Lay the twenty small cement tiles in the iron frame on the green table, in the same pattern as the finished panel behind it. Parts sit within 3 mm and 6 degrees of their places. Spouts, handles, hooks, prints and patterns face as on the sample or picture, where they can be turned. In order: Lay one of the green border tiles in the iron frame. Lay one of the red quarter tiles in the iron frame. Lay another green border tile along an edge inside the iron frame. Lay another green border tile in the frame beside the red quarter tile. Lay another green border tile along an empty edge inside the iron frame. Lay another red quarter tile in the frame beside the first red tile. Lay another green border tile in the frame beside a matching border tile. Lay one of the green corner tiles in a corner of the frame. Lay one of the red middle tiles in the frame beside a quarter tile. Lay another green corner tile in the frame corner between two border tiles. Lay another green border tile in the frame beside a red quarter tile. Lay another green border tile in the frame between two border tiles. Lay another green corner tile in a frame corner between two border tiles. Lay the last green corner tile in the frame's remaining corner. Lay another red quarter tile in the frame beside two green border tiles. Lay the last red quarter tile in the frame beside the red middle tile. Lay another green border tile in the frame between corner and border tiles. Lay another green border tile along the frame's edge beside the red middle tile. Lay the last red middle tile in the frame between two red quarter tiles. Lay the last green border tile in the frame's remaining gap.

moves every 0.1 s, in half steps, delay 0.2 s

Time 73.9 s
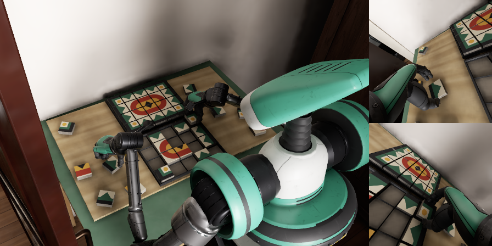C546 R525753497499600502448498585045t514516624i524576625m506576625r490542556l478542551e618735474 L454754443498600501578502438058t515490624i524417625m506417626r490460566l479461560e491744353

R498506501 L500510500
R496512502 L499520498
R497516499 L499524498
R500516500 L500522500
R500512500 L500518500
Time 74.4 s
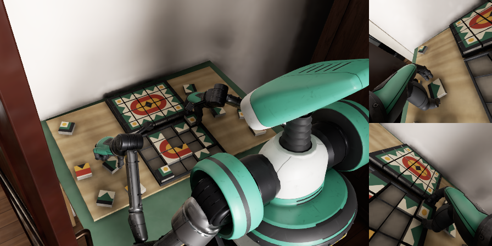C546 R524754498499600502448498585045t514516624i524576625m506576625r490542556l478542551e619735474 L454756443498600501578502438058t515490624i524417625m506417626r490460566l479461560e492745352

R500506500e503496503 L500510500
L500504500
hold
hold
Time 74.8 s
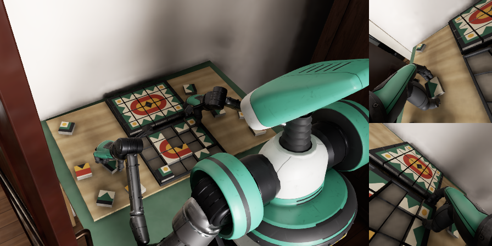C546 R524757498499600502448498585045t514516624i524576625m506576625r490542556l478542551e619736474 L454760443498600501578502438058t515490624i524417625m506417626r490460566l479461560e493745351

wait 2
Rt501511499i499495500m500495499 Lt500495500i500505500m500505500
R500502500500500500500t499500500i500499500m500499500
Rt500499500i500501500m500501500 Lt500495500i500505500m500506500
Rt500498500i500501500m500501500 Lt499496500i500505500m500506499
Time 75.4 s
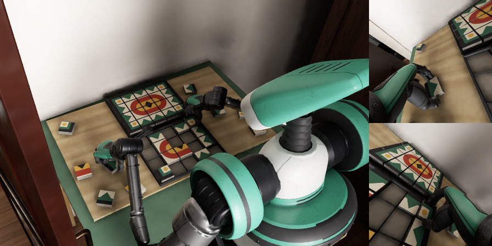C546 R524757498499600502448498585045t514516624i524576625m506576625r490542556l478542551e619735474 L454760443498600501578502438056t515489624i524418625m506417626r490460566l479461560e493745351

Rt500498500i500502500m500502500 Lt499496500i500505500m500506499
Rt500497500i500503500m500503500 Lt499500500i500501500m500501500
Rt500495500i500505500m500505500r500500503l500498503 Lt501492499i500502499m500503499r500500499l500500499
Rt501494500m500504500r500499504l500499503 Lt502483498i499506499m500507498r500500497l500500497
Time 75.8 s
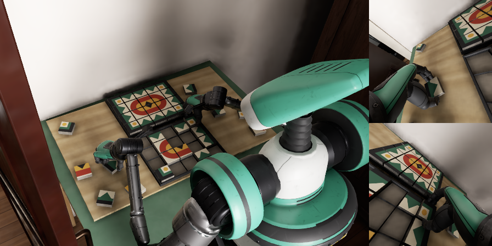C546 R524757498499600502448498585049t514514624i524578626m506578625r490542556l478542551e619735474 L454760443498600501578502438047t515486624i524424626m506423626r490460566l479461560e493745351

Rr500498507l501498506 Lt502478496i499509498m500510497l501500497
Rt501495500l500500504 Lr500500497
R502496499r500500504l500500503 L500492500t501479496i499511498m500511497r500500497l501499497
R502490499t501497500r500500502l500500502 L500482500
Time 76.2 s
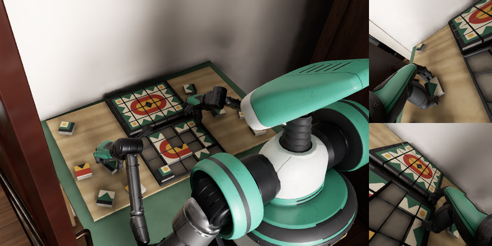C546 R524757498499600502448498585057t514511624i524583626m506583625r490541560l478540554e619735474 L454760443498600501578502438045t515484624i523424625m506424625r490460564l479461557e493745351

R501480502t501500500r500500502 L502470499r500500497
R500476504t500502500r500500502 L504462500500502500500r500500497l500500498
R500478520500504500500t500503500r500500502l500500501 L513462505500506500500
R499482544500508500500 L527472513500508500500r500499497l500500498
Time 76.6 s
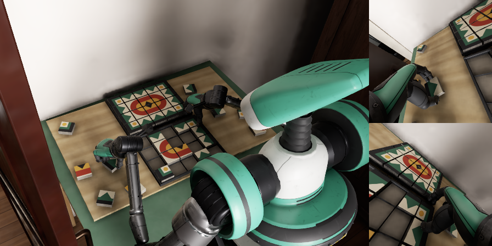C546 R524755498499600502448498585060t515508624i524583626m506583625r490541564l478540558e619735474 L454757443498600501578502438044t515484624i523424625m506424625r490460561l479460554e492745352

R497488571500512500500 L543482521500512500500
R497494592500516500500l501499501 L559492527500518500500
R497498603500518500500 L567496531500522500500r499499499l500499499
R497498607501518502500 L568498532501522497500
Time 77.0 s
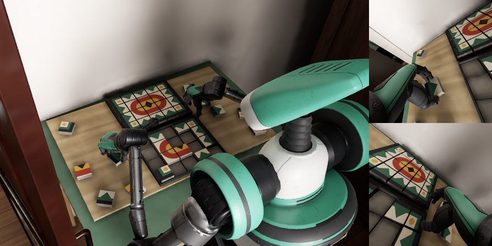C546 R524751507499600502452498588058t516510624i524583626m506583625r490541566l478540559e616732476 L459751446498600501574502433044t515484624i523424625m506424625r491459557l479460552e491744355

R497500607501518502500 L568498532501520497500
R499504607501520502500e466464518 L567500531500520500500r500498499l500499499
R498508594503518501500e468464516 L561502527500518500500
R498510574503514501500 L548502521500514500500
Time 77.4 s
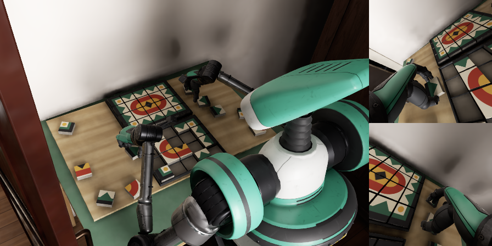C546 R523751530500600501465499594058t516511624i524583626m506583625r490541566l479539560e610726480 L474751453499600501563502422044t515484624i523424625m506424625r490459557l479459551e492746360

R498512548502508499500 L531504513502510499500
R499510524 L513504505
R499506507 L504502500
hold
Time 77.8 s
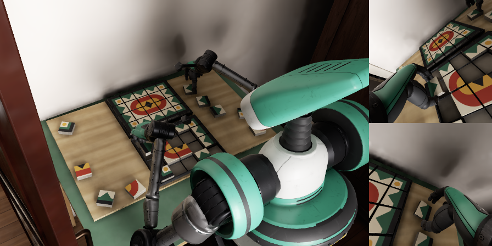C546 R523753547500600501475499597058t516511624i524583626m506583625r490541566l479539560e603720482 L485752458499600501554502416044t515484624i523424625m506424625r490457556l478458551e494747363

hold
hold
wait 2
R499510498501502502500 L498510501
R499522498 L496522502
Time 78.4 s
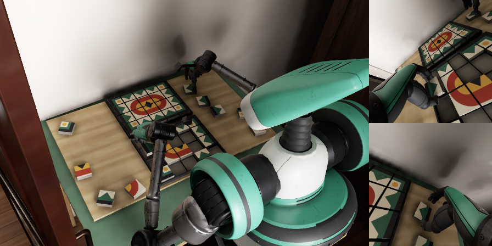C546 R522754548500600502475498597058t516511624i524583626m506583625r490541566l479539560e603720482 L485752458499600502553502415044t515484624i523424625m506424625r490457556l478458551e494747363

R500526500 L498528501
R500524500 L500524500
R500518500 L500518500
R500510500 L500512500
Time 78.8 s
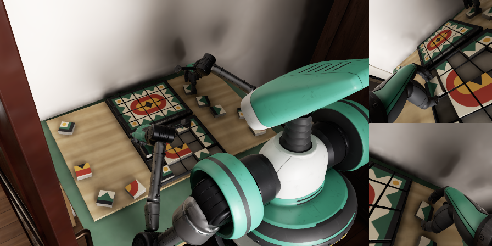C546 R522757547499600502476498597058t516511624i524583626m506583625r490541566l479539560e603721481 L485756458499600502553502415044t515484624i523424625m506424625r490457556l478458551e495747361

R500504500
hold
hold
hold
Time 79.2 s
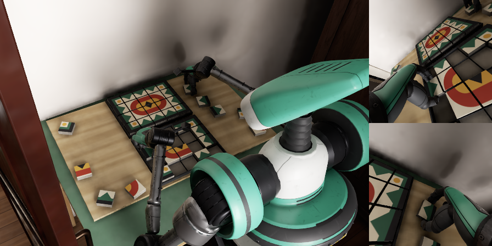C546 R522761548499600502476498597058t516511624i524583626m506583625r490541566l479539560e603722481 L485759458499600502553502415044t515484624i523424625m506424625r490457556l478458551e496748360

hold
Rt499505500i500495500m500495500 Lt501489499i500505500m500506499
Lt501500500i500501500m500501500
Rt500505500m500495500 Lt500501500i500499500m500499500
Rt500504500i500495500m500495500 Lt500501500i500498500m500498500
Rt500499500i500495500m500495500 Lt500501500i500497500m500497500
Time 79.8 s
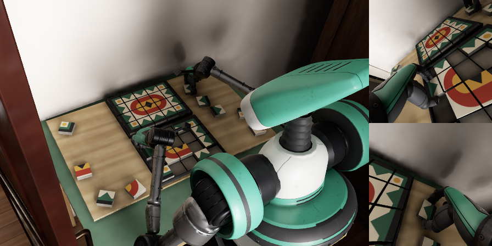C546 R522761548499600502476498597050t515514624i524579626m506579625r490541566l479539560e603722481 L485759458499600502553502415047t516485625i524423625m506423626r490457556l478458551e496748360

Ri500499500m500499500 Lt500502500i500497500m500497500
Rt501508499i500497499m500497499r500500499l500500499 Lt499504500i500496500m500496500r500501504l500501503
Rt501518498i499495499m500495498r500500497l500500497 L500500500t499503500
Rt502523496i499491498m500492497 Lr500502507l501502506
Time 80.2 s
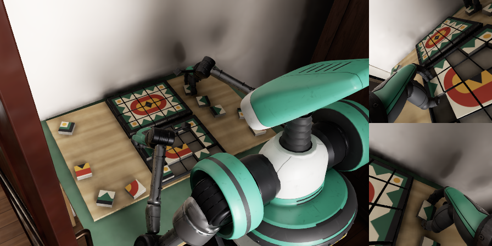C546 R522761548499600502476498597049t515513624i524576626m506576626r490541566l479539560e603722481 L485759458499600502553502415052t516487625i524420625m506420626r490457556l478458551e496748360

Rt501520497r500500497 Li500499500l500501503
R500492500t501521496i499488498m500489497r500500497l501501498 L500494500r500500503
R500480500t501520496l501501498 L500484500r500500502l500500502
R501468497m500490498r500500497l501501498 L500474500r500500502
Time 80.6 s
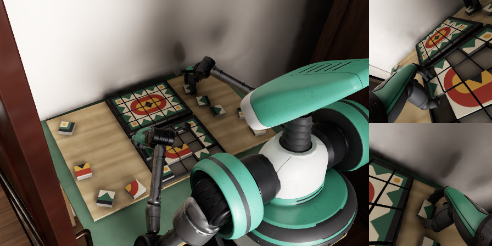C546 R522761548499600502476498597045t515516624i524576625m506576625r490540563l479539557e603722481 L485759458499600502553502415056t515489625i524418625m506418626r490459563l478460556e496748360

R500460496500498500500r500500497l500500498 L496466500500498500500r500501503
R496462486500488500500 L484468504500494500500l500500502
R490470472500474500500t502521496r500501497l500500498 L465478510500488500500
R484484452499462498500 L444488517500480500500
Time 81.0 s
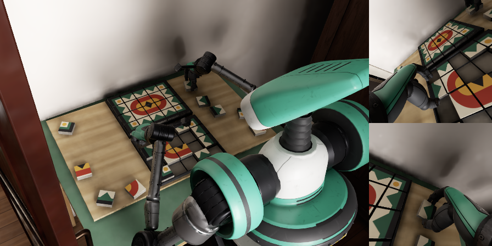C546 R522754547499600502474498596045t515516624i524576625m506576625r490540560l479540554e603721481 L484754458499600502554502416057t515490625i524418625m506418626r490460565l478460558e495747362

R481490439499450498500 L425492523502474499500l501500501
R478496431500442500500r499501498l500501499 L416496526502470499500
R477498429500440500500e529510501 L414498527502470499500
R479500429498440501500e523506503 L414500527502468499500
